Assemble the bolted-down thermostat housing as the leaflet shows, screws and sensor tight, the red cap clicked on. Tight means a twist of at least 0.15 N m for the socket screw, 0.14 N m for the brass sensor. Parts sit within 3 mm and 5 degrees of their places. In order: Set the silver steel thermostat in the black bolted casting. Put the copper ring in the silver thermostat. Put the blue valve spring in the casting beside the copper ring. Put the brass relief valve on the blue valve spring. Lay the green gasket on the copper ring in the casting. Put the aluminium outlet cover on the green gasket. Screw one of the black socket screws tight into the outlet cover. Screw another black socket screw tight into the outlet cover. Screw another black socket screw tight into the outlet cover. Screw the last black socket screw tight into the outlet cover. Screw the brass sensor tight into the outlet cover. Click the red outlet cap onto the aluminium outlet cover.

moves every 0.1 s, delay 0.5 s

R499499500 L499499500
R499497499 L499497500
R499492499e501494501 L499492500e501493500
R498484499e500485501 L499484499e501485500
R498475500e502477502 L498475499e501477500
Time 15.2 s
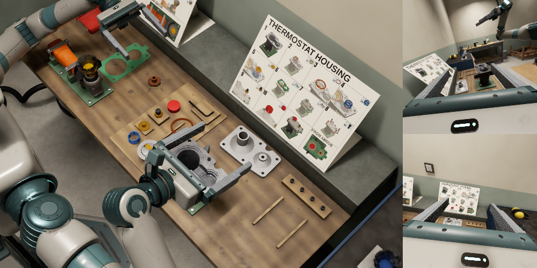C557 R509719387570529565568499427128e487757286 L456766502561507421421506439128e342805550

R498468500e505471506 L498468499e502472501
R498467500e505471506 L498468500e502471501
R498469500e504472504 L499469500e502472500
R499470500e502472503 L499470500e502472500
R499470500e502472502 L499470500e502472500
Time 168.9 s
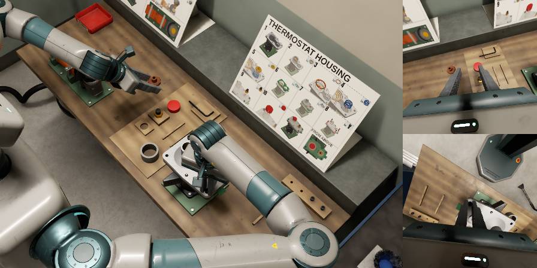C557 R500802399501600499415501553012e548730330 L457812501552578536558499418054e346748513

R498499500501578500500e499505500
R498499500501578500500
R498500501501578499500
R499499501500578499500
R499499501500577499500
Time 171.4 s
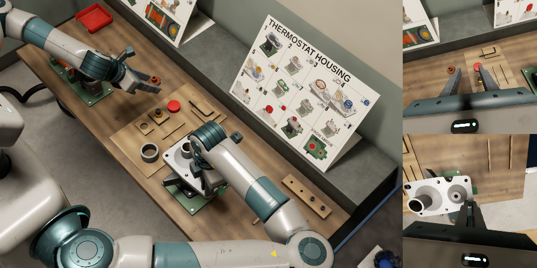C557 R500802399500600499536499407012e547739329 L457812501552578536558499418054e346748513

R498499500500541500500e500502500
R499499500500541500500
R499499500501527500500
hold
hold
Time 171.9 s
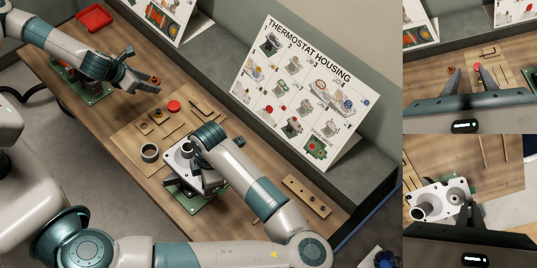C557 R500802399500600499526499403011e547739329 L457811501552578536558499418054e346748513

hold
R499499500500501500500
hold
hold
R499499500500523500500
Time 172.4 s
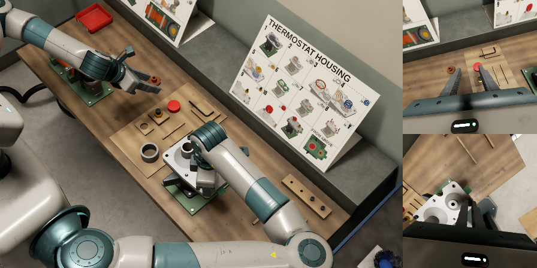C557 R500802399500600500487500401011e547740329 L457811501552578536558499418054e346747512

R499499500500542500500
R499499500500542500500
hold
hold
R500499500500504499500
hold
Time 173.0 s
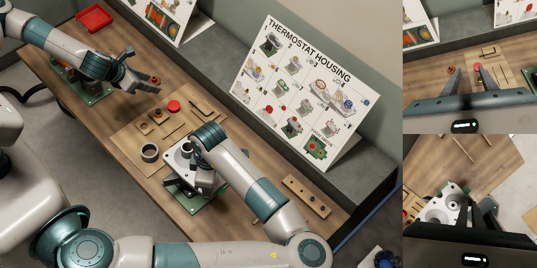C557 R500802399500600500469500405012e547740329 L457811501552578536558499418054e346747512

hold
hold
R500499500501500500510
R500499500501500500506
hold
